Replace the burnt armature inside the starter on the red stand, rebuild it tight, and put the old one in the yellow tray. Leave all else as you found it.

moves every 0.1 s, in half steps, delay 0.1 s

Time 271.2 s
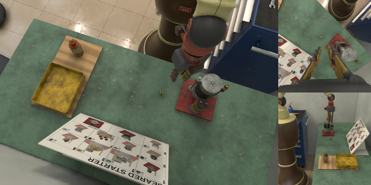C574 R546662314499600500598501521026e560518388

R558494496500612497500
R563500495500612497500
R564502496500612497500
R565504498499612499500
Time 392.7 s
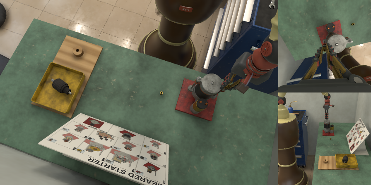C574 R590671309500600500416500554012e581524380

hold
hold
hold
R500496503500548500500
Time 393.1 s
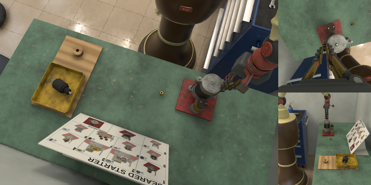C574 R590671309500600500416500554012e581524380

R499496501499598499500
R499496501499622499500
R499496501500622500500
R499496501500622500500
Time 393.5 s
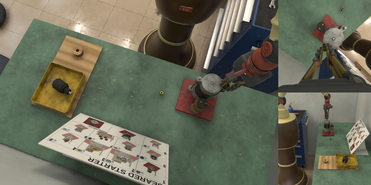C574 R590671309500600500476500597012e581524379

R499496501499622499500
R499496501499622499500
R498496504499622499500
R498496504500622500500
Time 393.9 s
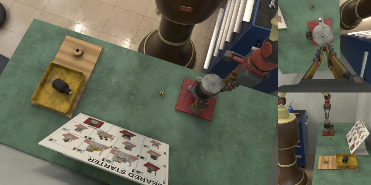C574 R590671308500600500559500580011e581524380

R498496504500620500500
R498496504499620499500
R498496504499622499500
R498496504499622499500
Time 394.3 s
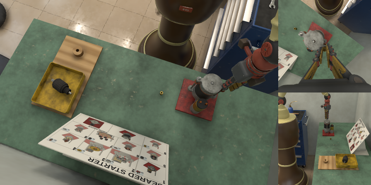C574 R590671308500600500598500518011e581524380

R500496506501622499500
R500496506500622497500
R500496506499622499500
R501496504499622499500
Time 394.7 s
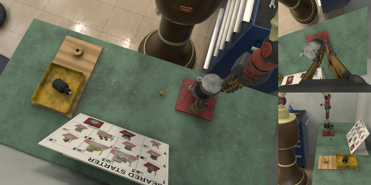C574 R590671309500600500569500428011e581524380

R501496504501622499500
R500496503500622497500
R500496503499622499500
R500496503499622499500
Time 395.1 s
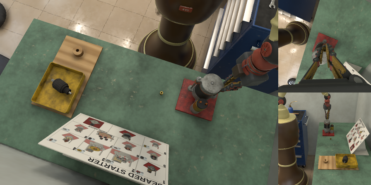C574 R590671309500600500489500401011e581524380

R500496503499622499500
R500496503499622499500
R500496503499614499514
R500496503500574500511
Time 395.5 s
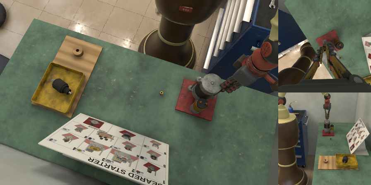C574 R590671309500600500418500443011e581524380

hold
hold
R500496503499500499500
hold
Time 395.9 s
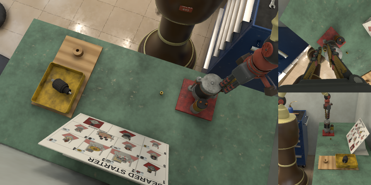C574 R591671309500600500411500454022e581524380

R497496503
hold
hold
hold
R498496504500452500500
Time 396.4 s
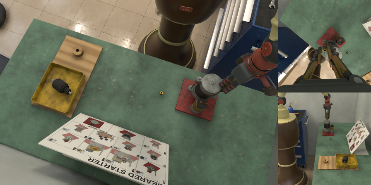C574 R591671309500600500411500454022e581524380

R498496504500402500500
R497496503500380500500
R497496503500378500500
R497498503500378500500
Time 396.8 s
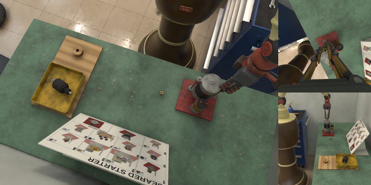C574 R590671309500600500457500410022e581524380

R499498501499378501500
R499496501499378501500
R498496504500378500500
R498496504500378500500
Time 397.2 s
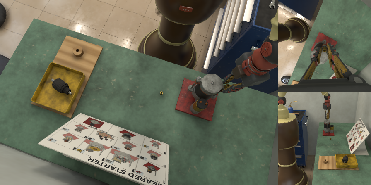C574 R590671309500600500542500409022e581524380

R497496503500378500500
R499496501500378500500
R499498501500380500500
R497498503500380500500
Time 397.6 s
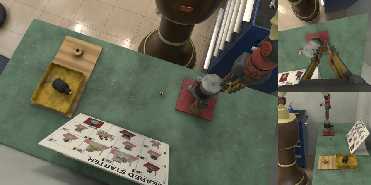C574 R590671309500600500597500474022e581524380

R497496503499378501500
R499496501499378501500
R500496503500378500500
R500496503501378501500
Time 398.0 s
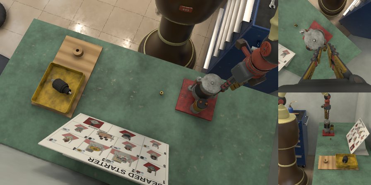C574 R590671308500600500582500557022e581524380

R499496501499378501500
R499496501499378501500
R498496504500378500500
R498496504500378500500
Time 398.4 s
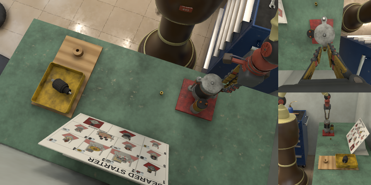C574 R590671308500600500509500600022e581524380

R500498503500380500500
R500498503500380500500
R500496503500386500478
R497494503500426500500
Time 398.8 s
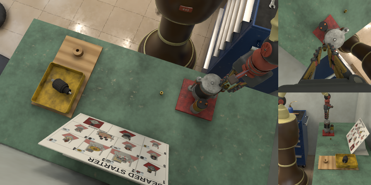C574 R591672309500600501430500571022e581524379

R497496503499470501500
hold
hold
hold
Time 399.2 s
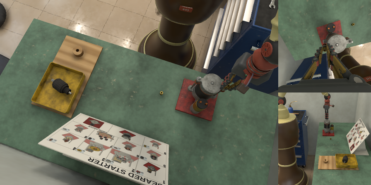C574 R590671309499600500415499553013e581524380

hold
hold
hold
hold
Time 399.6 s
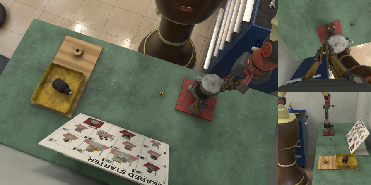C574 R590672308499600500416500554011e581524380

R500496503500548497500
R500496503500598497500
R500496503500622500500
R500496503500622500500
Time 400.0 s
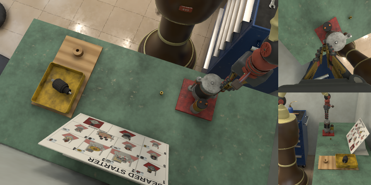C574 R590672308500600500446500584011e581524380

R500496503499622499500
R500496503499622499500
R500496503500624497500
R500496503500624497500
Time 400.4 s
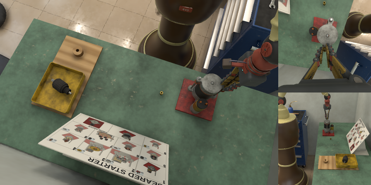C574 R590672308499600500529500596011e581524380

R500496503499624499500
R500496503499622499500
R500496503499622499500
R500496503499622499500
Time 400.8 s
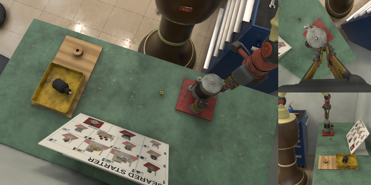C574 R590672308499600500592500539011e581524380

R500496503499624499500
R500496503499624499500
R501496504499624499500
R501496504499622499500
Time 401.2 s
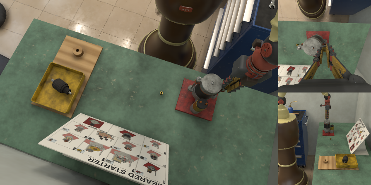C574 R590672309499600501589501454011e581524379

R501496504499622499500
R500496503499622499500
R500496503499624499500
R500496503499624499500
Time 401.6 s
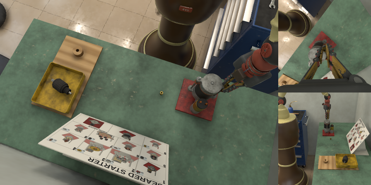C574 R590672309499600501533501406011e581524379

R500496503497622500500
R500496503497622500500
R500496503499622499500
R500496503499616499514
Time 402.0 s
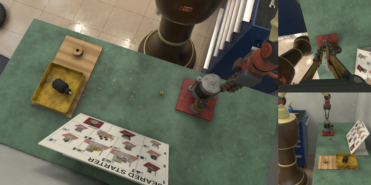C574 R590672309500600501449500414011e581524380

R500496503499574499511
R500494503500530500500
hold
hold
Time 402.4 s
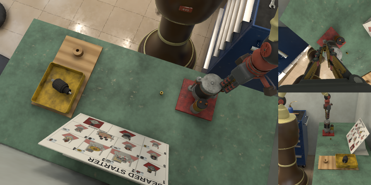C574 R591671309500600501411500455019e581524380

hold
R497498503
hold
hold
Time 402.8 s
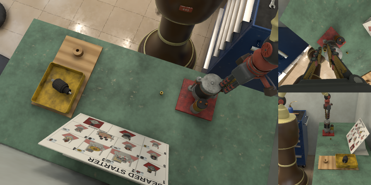C574 R591672309500600501411500454022e581524379

hold
R498496504499450499500
R498496504500402500500
R497496503500380500500
R499496501500380500500
